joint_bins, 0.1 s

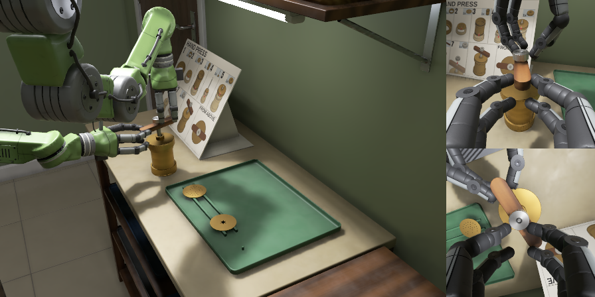R joints -27 11 42 59 122 146 97, 514 22 172, 0 0 -100, 63 78 0, 19, tips 18 -19 146, 18 16 145, -18 17 146, -18 -17 145. L joints -41 -26 -9 114 85 34 -6, 438 49 131, 96 -19 -20, -19 -98 0, 17, tips 19 18 148, 18 -15 147, -18 -14 147, -18 14 147. Torso joints 756. Base. Camera -255 -856 683, 66 58 -47, 65 -76 -3

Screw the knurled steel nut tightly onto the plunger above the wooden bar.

128 128 128 128 128 128 128 71 128 128 128 128 128 128 128 128 128 128 128 128 128 128 128 128 128 128 128 4 128 128 128 128 129 127 128 128 128 128 128 128 128 128 128 128
